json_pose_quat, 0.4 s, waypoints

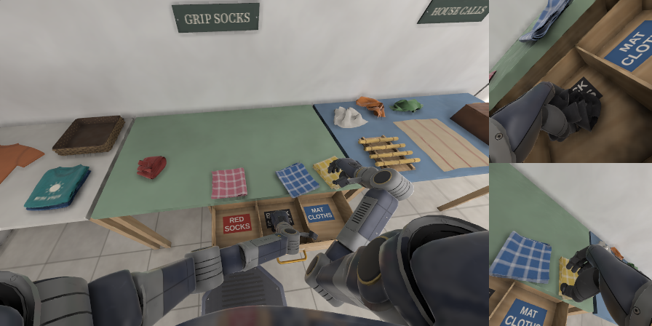R 428 -414 932, 17 -1 -98, 98 -5 17, 31, tips 15 23 124, 21 70 126, 4 70 125, -13 70 122, -27 72 109. L 340 -214 674, 3 0 -100, -99 14 -3, 35, tips 15 -21 126, 21 -71 127, 4 -70 127, -13 -65 123, -29 -68 112. Base. Camera 107 -11 1491, 61 -7 -79, -12 -99 0
{"right": {"position": [0.428, -0.414, 0.932], "rotation": [0.063, 0.723, 0.685, 0.060], "gripper": 0.031, "thumb": [0.015, 0.023, 0.124], "index": [0.021, 0.070, 0.126], "middle": [0.004, 0.070, 0.125], "ring": [-0.013, 0.070, 0.122], "little": [-0.027, 0.072, 0.109]}, "left": {"position": [0.340, -0.214, 0.674], "rotation": [0.012, -0.656, 0.755, -0.012], "gripper": 0.035, "thumb": [0.015, -0.021, 0.126], "index": [0.021, -0.071, 0.127], "middle": [0.004, -0.070, 0.127], "ring": [-0.013, -0.065, 0.123], "little": [-0.029, -0.068, 0.112]}, "base": [0.000, 0.000, 0.000]}

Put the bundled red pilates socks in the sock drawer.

{"right": {"position": [0.428, -0.414, 0.933], "gripper": 0.032, "thumb": [0.016, 0.023, 0.124], "index": [0.022, 0.070, 0.126], "little": [-0.028, 0.073, 0.109]}, "left": {"position": [0.339, -0.213, 0.675], "gripper": 0.084, "thumb": [0.015, 0.003, 0.125], "index": [0.021, -0.096, 0.125], "middle": [0.004, -0.096, 0.125], "ring": [-0.012, -0.097, 0.122], "little": [-0.028, -0.097, 0.106]}}
